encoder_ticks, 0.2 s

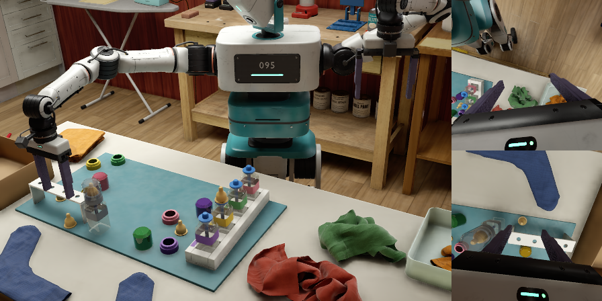R joints 111 58 -124 48 -71 85 11, 510 -581 127, 0 1 -100, -41 -91 -1, 81. L joints 6 120 28 118 -47 101 -141, 288 333 331, 0 0 -100, 0 100 0, 128. Torso joints 328. Base. Camera 1699 81 916, -87 -13 -48, -12 99 -5
3306,2706,636,2600,1244,3014,2173,81,2114,3416,2363,3392,1516,3199,440,128,328,0,0,2048

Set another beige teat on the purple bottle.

3273,2706,637,2599,1246,2986,2178,81,2114,3416,2362,3392,1516,3199,440,128,328,0,0,2048
